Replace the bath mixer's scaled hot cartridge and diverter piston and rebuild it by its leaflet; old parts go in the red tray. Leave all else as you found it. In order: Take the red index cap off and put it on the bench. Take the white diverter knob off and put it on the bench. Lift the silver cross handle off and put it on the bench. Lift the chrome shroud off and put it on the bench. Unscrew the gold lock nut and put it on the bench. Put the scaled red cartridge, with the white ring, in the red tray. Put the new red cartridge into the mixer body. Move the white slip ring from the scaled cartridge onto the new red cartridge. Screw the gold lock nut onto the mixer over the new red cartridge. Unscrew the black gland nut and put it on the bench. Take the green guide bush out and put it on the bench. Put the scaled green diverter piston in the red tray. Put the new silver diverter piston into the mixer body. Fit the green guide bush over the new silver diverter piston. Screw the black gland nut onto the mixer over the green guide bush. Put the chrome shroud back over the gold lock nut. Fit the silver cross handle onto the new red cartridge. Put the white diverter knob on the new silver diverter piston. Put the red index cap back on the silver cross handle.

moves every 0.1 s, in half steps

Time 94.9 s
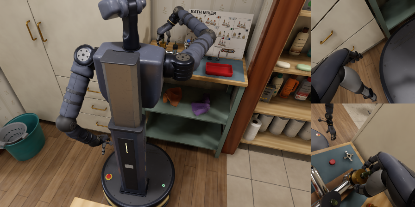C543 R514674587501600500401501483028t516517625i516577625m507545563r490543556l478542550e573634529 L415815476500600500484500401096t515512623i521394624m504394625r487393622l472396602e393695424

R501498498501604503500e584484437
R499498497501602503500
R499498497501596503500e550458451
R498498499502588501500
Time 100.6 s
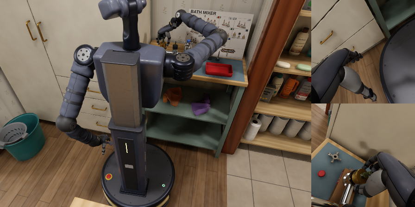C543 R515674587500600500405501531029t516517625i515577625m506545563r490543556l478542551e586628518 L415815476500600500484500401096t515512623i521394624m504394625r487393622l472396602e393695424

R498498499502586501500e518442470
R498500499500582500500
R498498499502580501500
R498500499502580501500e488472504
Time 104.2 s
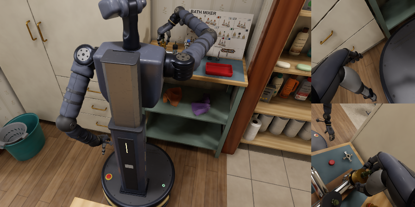C543 R514673587499600500405499467021t516522624i516572625m506545563r490543556l478542551e571633529 L415815476500600500484500401096t515512623i521394624m504394625r487393622l472396602e393694424

R496500499501438498500t500511498i501490498
R498500499499468497500t500502500i500498500
R499498497499490497500t500499500i500502500
Rt499498500i500503500
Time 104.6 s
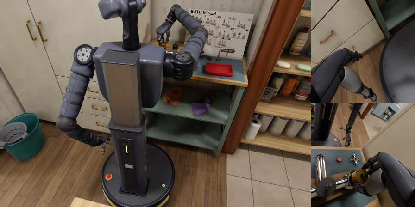C543 R514673587499600500418499443023t516520625i516572625m506545563r490543556l478542551e563633533 L415815476500600500484500401096t515512623i521394624m504394625r487393622l472396602e393694424

Rt499498500i500504500
R500500500
hold
hold
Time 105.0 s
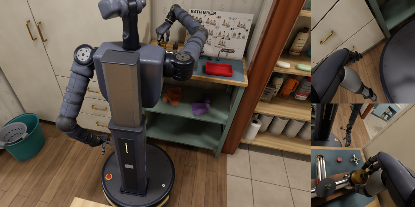C543 R514673587499600500418499442028t516518625i516576625m506545563r490543556l478542551e563633534 L415815476500600500484500401096t515512623i521394624m504394625r487393622l472396602e393694424

hold
hold
R500500500500510500500
R500500500500534500500e535496484
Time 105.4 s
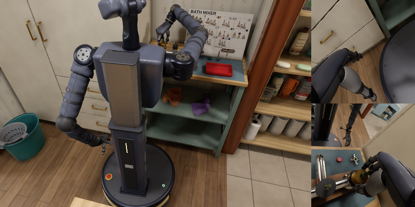C543 R514673587500600500417500445028t516518625i516576625m506545563r490543556l478542551e563633533 L415815476500600500484500401096t515512623i521394624m504394625r487393622l472396602e393694424

R503500499500560500500
R503500499500586500500
R503500499500600500500e587492441
R501500498502604501500
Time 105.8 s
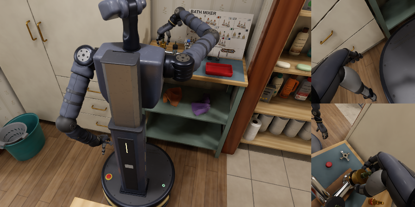C543 R514673587501600500400501499028t515517625i516576625m506545563r490543556l478542551e579632524 L415815476500600500484500401096t515512623i521394624m504394625r487393622l472396602e393695424

R498498499501600503500e560466446
R498498499501592503500e540450456
R500498500501586503500
R499500497502582501500
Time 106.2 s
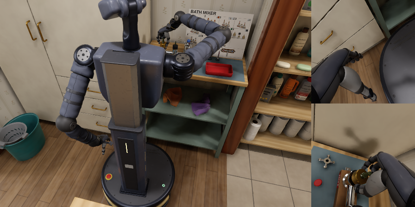C543 R514673587500600500422500563028t515517625i516576625m506545563r490543556l478542551e588623515 L415815476500600500484500401096t515512623i521394624m504394625r487393622l472396602e393695424

R499500497500580500500
R498500499500580500500
R498500499500586500500e479492518
R498500499501594498500
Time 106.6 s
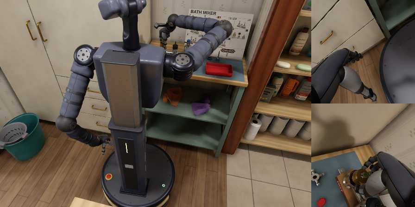C543 R514673587499600499472501596028t515517625i516576625m506545563r490543556l478542551e586617515 L415815476500600500484500401096t515512623i521394624m504394625r487393622l472396602e393695424

R497500501501600498500
R497498501501604498500
R497498501501606498500e419480553
R499500502499606497500t499503500i499499500m500499505r500498505l501498504e410476550
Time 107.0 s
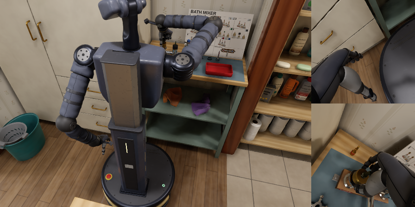C543 R514673587498600500546501589028t515517625i516576625m506545563r490543556l478542551e574614524 L415815476500600500484500401096t515512623i521394624m504394625r487393622l472396602e393695424

R500500500499596497500t499506500i499495500m500499511r500497510l501497509
R498498499499578497500t500506500e430494534
R498500499499548497500t500506500i500495500
R500500500499520497500t501505499i501494499
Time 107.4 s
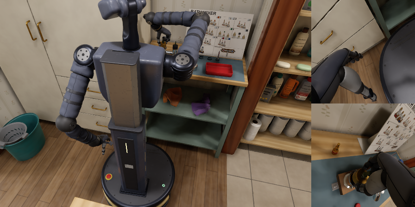C543 R514673587499600501586500551022t514522625i515574626m506544573r490540565l479539559e560612531 L415815476500600500484500401096t515512623i521394624m504394625r487393622l472396602e393694424

Rt502512497i502487497m500500498r500501498l500501498
Rt502515496i502484496m500500497r500500497l501500497
R500500500500482500500t502513497i501487497m500500497l501500497
R500500500500454500500m500500497r500500497l501501497
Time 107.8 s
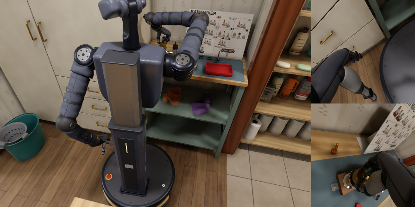C543 R514673587500600500585500553020t515522624i515572625m506544571r490540563l479539557e560612531 L415815476500600500484500401096t515512623i521394624m504394625r487393622l472396602e393695424

R500500500500428500500m500500497l501501497
R500500500500408500500m500500497r500500497e573500459
R500500500500396500500t500513497m500500497r500501497l500500498
R500500500500394500500m500500497l500500498e580518449
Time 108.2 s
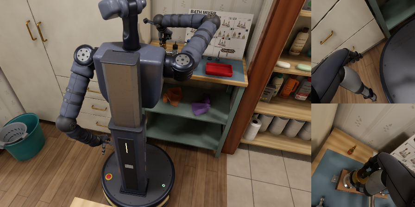C543 R514673587500600500536500593021t516522624i515572625m506544567r490541559l479540554e575613523 L415815476500600500484500401096t515512623i521394624m504394625r487393622l472396602e393695424

R500500500500398500500t500515497i502485497m500500497r500501497
R498500499502402501500t500517496i502483496m500500497l500501498e551518460
R498500499502408501500t500518496i503482496r500501498
R498500499502414501500i503482496m500501498e525522481
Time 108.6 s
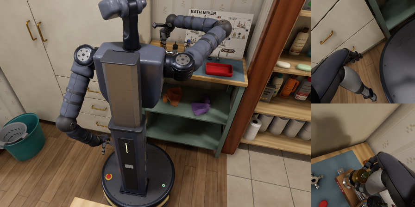C543 R514673587500600500465500594020t516523624i515572625m506544564r490542557l478541551e587617515 L415815476500600500484500401096t515512623i521394624m504394625r487393622l472396602e393695424

R499500502500420500500t499513497i502487497r500501499l500501499
R499500502500420500500r500501499e505532504
R498500499500420500500
R498500499502418501500i501488498
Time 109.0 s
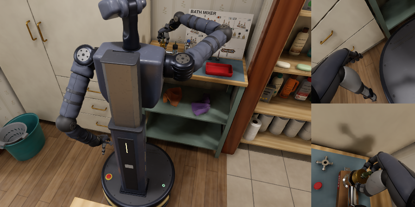C543 R514673587500600500419500558021t515522624i515572625m506545563r490543556l478542550e588623516 L415815476500600500484500401096t515512623i521394624m504394625r487393622l472396602e393695424

R500500500500412500500t500516496i501487497e470536534
R499500502500402500500t500519495i502484496
R497500501500396500500i503482496
R497500501500396500500e415510560
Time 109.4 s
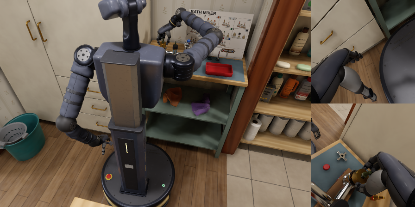C543 R515673587500600500400500502021t516522624i515572625m506545563r490543555l478542550e578631525 L415815476500600500484500401096t515512623i521394624m504394625r487393622l472396602e393695424

R498500499501408498500
R498500499501426498500t500515497i502486497
R498500499501456498500t500506499i500495499
Rt500499500i500501500
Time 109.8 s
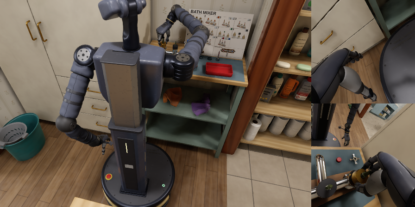C543 R514673587499600500418499443022t516521624i516572625m506545563r490543555l478542550e564631533 L415815476500600500484500401096t515512623i521394624m504394625r487393622l472396602e393695424

Rt499498500i499502500
Rt499498500i500503500
Rt499498500i500503500
Ri500502500
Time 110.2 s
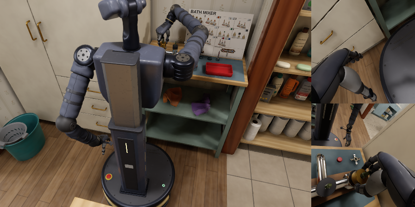C543 R514673587500600500418500442026t516518624i515575625m506545563r490543555l478542550e563631533 L415815476500600500484500401096t515512623i521394624m504394625r487393622l472396602e393695424

hold
hold
hold
R500498500
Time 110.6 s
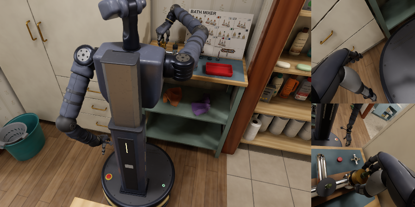C543 R514673587500600500418500442027t515518624i515576625m506545563r490543555l478542550e563631533 L415815476500600500484500401096t515512623i521394624m504394625r487393622l472396602e393695424

R500498500500512500500
R500500500500536500500
R503502499500564500500e567498463
R503500499500588500500
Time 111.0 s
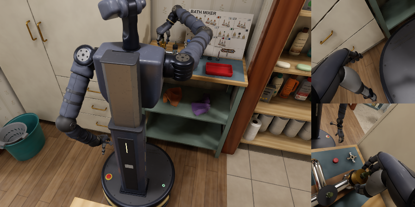C543 R514673587501600500406501465028t515518624i515576625m506545563r490543555l478542550e570631530 L415815476500600500484500401096t515512623i521394624m504394625r487393622l472396602e393695424

R501498498499600502500
R499498497501604503500e575478441
R498498499501600503500e556454447
R498498499501590503500
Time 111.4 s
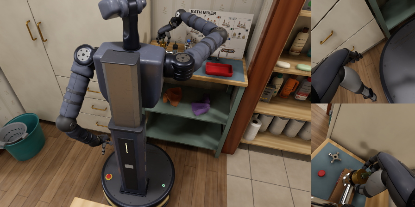C543 R514673587500600500407501537028t515518624i515576625m506545563r490543555l478542550e586626518 L415815476500600500484500401096t515512623i521394624m504394625r487393622l472396602e393694424

R501500498502582501500e519444468
R501500498502578501500
R498498499502576501500
R498498499500576500500
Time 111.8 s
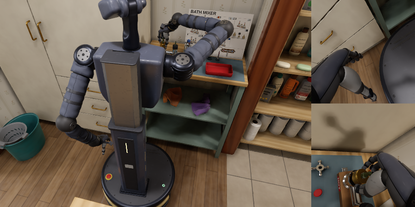C543 R514673587500600500438500578028t515518624i515576625m506545563r490543555l478542550e587614514 L415815476500600500484500401096t515512623i521394624m504394625r487393622l472396602e393695424

R498500499500582500500e480486515
R498500499501590498500e472504528
R499500502501596498500
R497498501501602498500
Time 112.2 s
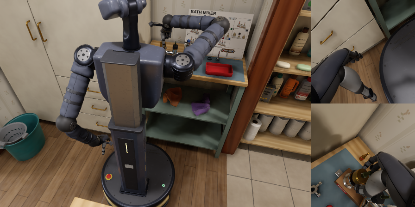C543 R514673587499600499504501600028t515518624i515576625m506545563r490543555l478542550e581612518 L415815476500600500484500401096t515512623i521394624m504394625r487393622l472396602e393695424

R497498501501606498500e420476551
R497500501501608498500
R499500502499598497500t500505500i500495500m500498512r500497511l501497509e415492546
R498500499499582497500
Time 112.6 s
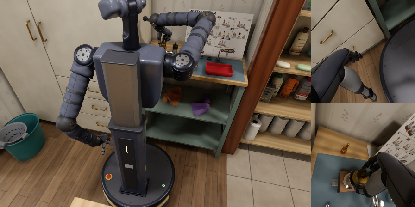C543 R514673587499600500566501575027t515518624i515576625m506545563r490542556l478542551e565609528 L415815476500600500484500401096t515512623i521394624m504394625r487393622l472396602e393695424

R500498500499556497500t500505500i500495500r500499508
R498500499499526497500t500502500i500497500m500501502
Rt501509498i501490498m500501498r500501498l500501499
Rt502513497i502486497m500500497r500500497l501500497
